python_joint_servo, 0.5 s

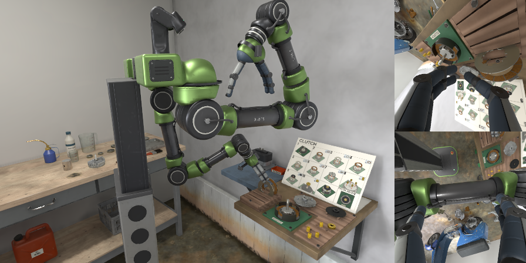R joints 0 79 129 0 112 0, 261 -219 1487, 0 0 -100, 100 0 0, 126, tips 0 -75 146, 12 74 147, -12 74 147. L joints -19 1 120 -22 -88 -87, 542 65 993, 40 -46 -79, 44 86 -28, 12, tips 0 16 145, 12 -14 147, -12 -14 147. Torso joints 681. Base. Camera -168 -888 1576, 33 90 -27, 93 -35 -4
right.servo_j([-0.009, 1.386, 2.246, -0.005, 1.955, 0.005])
right.gripper.move(0.126)
right.move_thumb(0.000, -0.075, 0.146)
right.move_index(0.012, 0.074, 0.147)
right.move_middle(-0.012, 0.074, 0.147)
left.servo_j([-0.323, 0.013, 2.093, -0.384, -1.540, -1.521])
left.gripper.move(0.012)
left.move_thumb(0.000, 0.016, 0.145)
left.move_index(0.012, -0.014, 0.147)
left.move_middle(-0.012, -0.014, 0.147)
torso.move(0.681)
base.move(0.000, 0.000, 0.000)

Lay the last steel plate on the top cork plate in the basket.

left.servo_j([-0.230, 0.103, 2.036, -0.277, -1.477, -2.043])
left.gripper.move(0.013)
